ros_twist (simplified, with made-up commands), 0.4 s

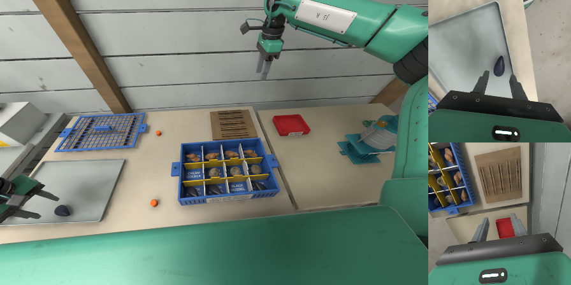R 677 -246 303, 1 0 -100, 100 1 1, 50. L 297 533 86, 0 -1 -100, -88 48 -1, 48. Base. Camera 126 -6 582, 61 -6 -79, -9 -100 0

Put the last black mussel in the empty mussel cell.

right_twist: {linear: {x: 0.000, y: 0.000, z: 0.000}, angular: {x: 0.00, y: 0.00, z: 0.00}}
right_gripper: {position: 0.050}
left_twist: {linear: {x: 0.000, y: 0.005, z: -0.045}, angular: {x: 0.00, y: 0.00, z: 0.00}}
left_gripper: {position: 0.048}
cmd_vel: {linear: {x: 0.000, y: 0.000}, angular: {z: 0.000}}
